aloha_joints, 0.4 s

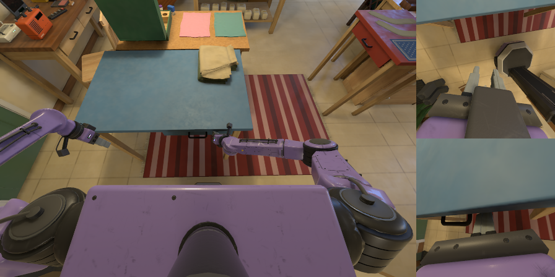R joints 47 33 78 92 -22 44 103, 486 -39 707, 64 37 -67, 16 -92 -36, 0. L joints 67 102 90 109 -60 -78 8, 352 489 882, 0 -17 -98, -30 -94 17, 29. Torso joints 794. Base. Head 0 66. Camera 110 0 1486, 40 0 -91, 0 -100 0
[1.168, 1.773, 1.566, 1.895, -1.053, -1.355, 0.135, 0.31, 0.823, 0.583, 1.367, 1.609, -0.386, 0.765, 1.793, 0.00, 0.794, 0.000, 0.000, 0.000, -0.001, 1.153]

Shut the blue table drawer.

[1.168, 1.778, 1.564, 1.900, -1.053, -1.353, 0.134, 0.31, 0.810, 0.594, 1.370, 1.625, -0.422, 0.778, 1.802, 0.16, 0.794, 0.000, 0.000, 0.000, -0.001, 1.153]
